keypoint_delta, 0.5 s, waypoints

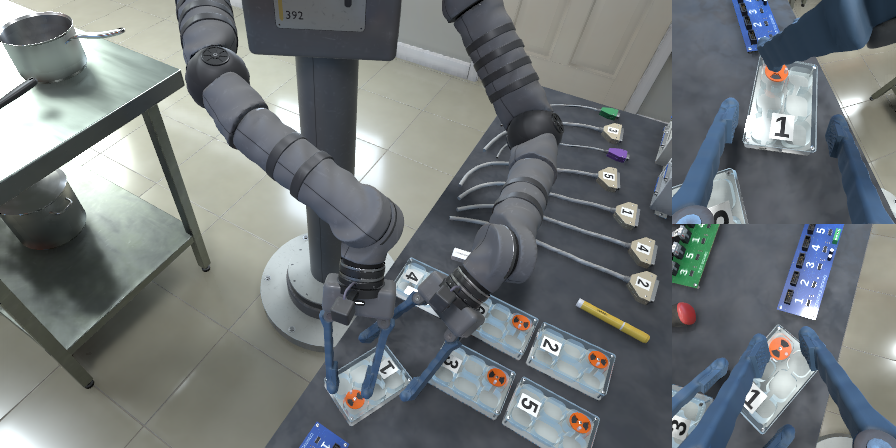R 20 682 285, -8 83 -56, -99 0 14, 34. L 83 716 331, -65 66 -38, -53 -3 85, 97. Camera 756, 0 75 66, 100 0 0

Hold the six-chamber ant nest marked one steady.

R500505500500499500500499500 L500515500514500477486498523
